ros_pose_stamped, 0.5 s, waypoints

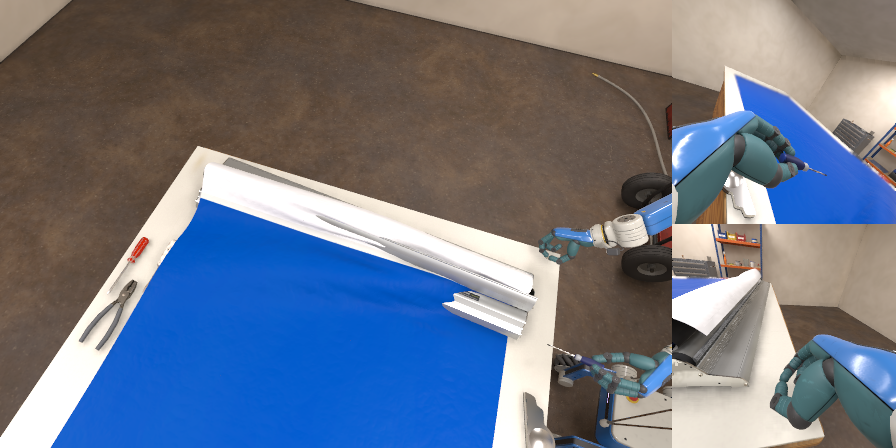R 715 -93 33, 22 53 -82, 92 -38 0, 0, tips 18 37 106, 19 53 107, 6 44 68. L 636 261 243, 94 0 -34, 0 -100 -1, 7, tips 15 -36 124, 23 -59 125, 6 -58 125. Base. Camera 1073 708 1161, 19 -49 -85, -91 -41 4
right_pose: {position: {x: 0.7154, y: -0.0935, z: 0.0331}, orientation: {x: -0.794, y: -0.529, z: -0.249, w: 0.167}}
right_gripper: {position: 0.0000}
right_thumb: {thumb_x: 0.0181, thumb_y: 0.0367, thumb_z: 0.1060}
right_index: {index_x: 0.0190, index_y: 0.0529, index_z: 0.1074}
right_middle: {middle_x: 0.0064, middle_y: 0.0435, middle_z: 0.0682}
left_pose: {position: {x: 0.6356, y: 0.2613, z: 0.2430}, orientation: {x: -0.817, y: 0.005, z: -0.576, w: 0.005}}
left_gripper: {position: 0.0068}
left_thumb: {thumb_x: 0.0145, thumb_y: -0.0363, thumb_z: 0.1236}
left_index: {index_x: 0.0231, index_y: -0.0587, index_z: 0.1246}
left_middle: {middle_x: 0.0063, middle_y: -0.0575, middle_z: 0.1251}
base: {forward: 0.0000, left: 0.0000, turn_left: 0.000}

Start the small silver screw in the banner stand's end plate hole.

right_pose: {position: {x: 0.7056, y: -0.0764, z: 0.1194}, orientation: {x: -0.821, y: -0.470, z: -0.283, w: 0.159}}
right_thumb: {thumb_x: 0.0180, thumb_y: 0.0377, thumb_z: 0.1057}
right_index: {index_x: 0.0191, index_y: 0.0518, index_z: 0.1068}
right_middle: {middle_x: 0.0063, middle_y: 0.0435, middle_z: 0.0689}
left_pose: {position: {x: 0.6747, y: 0.2226, z: 0.2367}, orientation: {x: -0.775, y: 0.109, z: -0.614, w: 0.097}}
left_gripper: {position: 0.0000}
left_thumb: {thumb_x: 0.0168, thumb_y: -0.0472, thumb_z: 0.1206}
left_index: {index_x: 0.0221, index_y: -0.0508, index_z: 0.1217}
left_middle: {middle_x: 0.0065, middle_y: -0.0533, middle_z: 0.1232}
